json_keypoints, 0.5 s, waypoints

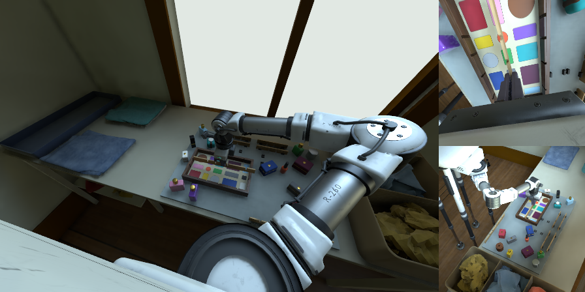R 623 103 91, 0 -2 -100, 100 -1 0, 3. Base. Camera 247 21 621, 65 18 -74, 26 -97 0
{"arm": {"points": [622.8, 104.8, 211.1, 611.5, 102.7, 91.1, 634.4, 102.5, 91.2]}, "base": [0.0, 0.0, 0.000]}

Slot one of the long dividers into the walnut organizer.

{"arm": {"points": [598.6, 120.5, 205.4, 588.0, 118.7, 85.4, 608.3, 118.5, 85.4]}}
